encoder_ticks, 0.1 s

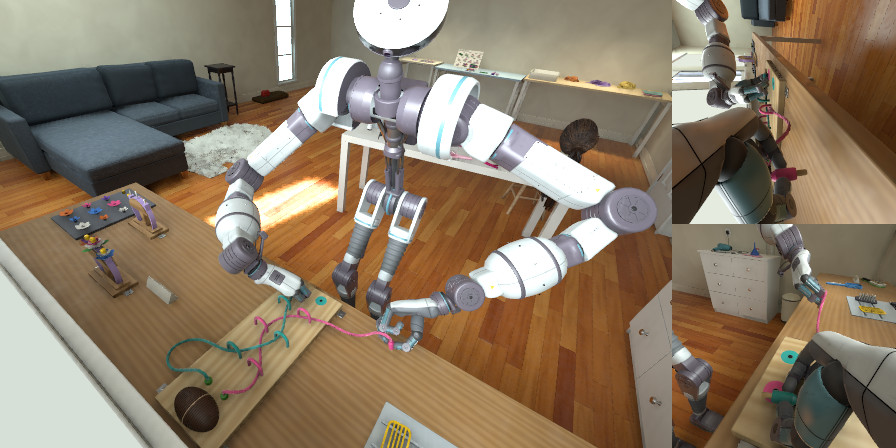R joints 56 36 -57 98 91 -80 -39, 490 -46 19, -44 -3 -90, -5 100 0, 4, tips 25 39 133, 27 73 136, 9 54 93. L joints 2 75 -25 124 16 -3 -32, 509 301 57, 82 0 -57, -1 100 -1, 3, tips 24 -39 134, 27 -71 136, 9 -55 82. Torso joints 500. Base. Camera 1014 422 813, -69 -43 -59, -57 82 5
2680,2459,1402,3164,3086,1140,1603,4,25,39,133,27,73,136,9,54,93,2066,2899,1768,3460,2233,2018,1679,3,24,-39,134,27,-71,136,9,-55,82,500,0,0,2048

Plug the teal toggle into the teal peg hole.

2680,2458,1402,3164,3086,1141,1602,2,25,42,132,28,70,134,9,54,92,2067,2899,1768,3460,2234,2018,1679,0,25,-44,132,28,-67,134,9,-55,82,500,0,0,2048
